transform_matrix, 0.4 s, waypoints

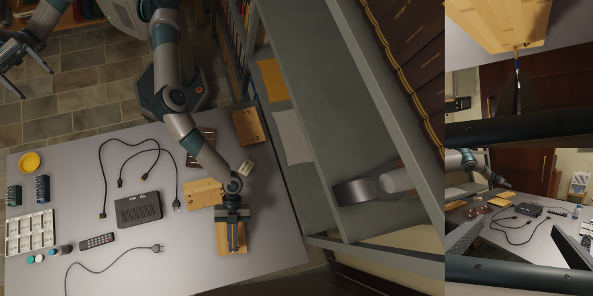R 570 -34 269, 25 94 -23, 95 -28 -13, 128. L 718 904 92, 74 45 -50, -52 85 -1, 7. Base. Camera 652 824 1053, -25 -14 -96, -49 87 0
right matrix: 0.192 0.950 0.245 0.570 0.190 -0.281 0.941 -0.034 0.963 -0.134 -0.235 0.269; gripper: 0.128
left matrix: -0.421 -0.520 0.744 0.718 -0.262 0.854 0.449 0.904 -0.868 -0.006 -0.496 0.092; gripper: 0.007
base: 0.000 0.000 0.000

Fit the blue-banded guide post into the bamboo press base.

right matrix: 0.191 0.950 0.246 0.571 0.189 -0.281 0.941 -0.035 0.963 -0.133 -0.233 0.269
left matrix: -0.421 -0.521 0.743 0.718 -0.261 0.854 0.450 0.903 -0.868 -0.004 -0.496 0.088; gripper: 0.000
base: 0.000 0.000 -0.001
